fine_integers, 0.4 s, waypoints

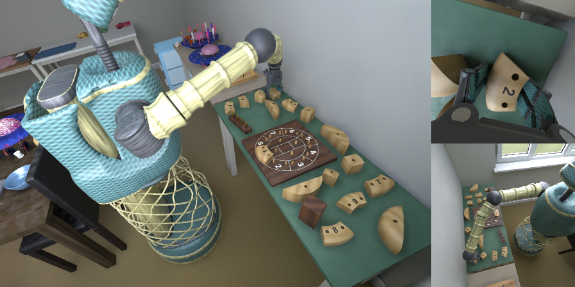R 833 209 19, 0 0 -100, 100 -4 0, 69. Base. Camera 197 -810 803, 14 69 -71, 93 -33 -15
83301,20946,1852,-22654,-21722,-21,6949,0,0,0

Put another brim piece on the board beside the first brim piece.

83314,20924,2201,-22656,-21722,-20,5007,0,0,0
